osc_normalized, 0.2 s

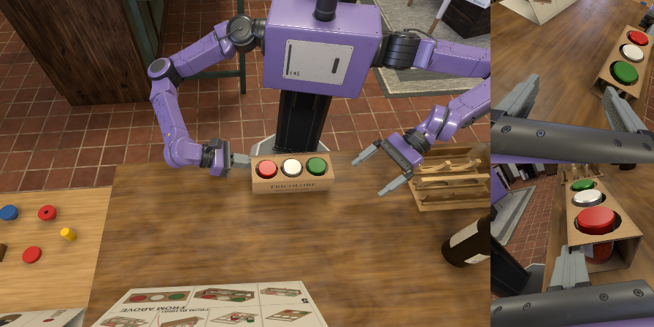R 458 -141 46, -24 91 -34, 97 26 0, 2. L 486 175 107, 52 -64 -56, -78 -63 0, 94. Base. Camera 947 -49 793, -54 -12 -83, -20 98 -2

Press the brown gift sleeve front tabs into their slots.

[-0.001, -0.002, 0.019, 0.000, 0.000, 0.000, 0.94, 0.000, 0.000, 0.000, 0.000, 0.000, 0.000, -0.99, 0.000, 0.000, 0.000]
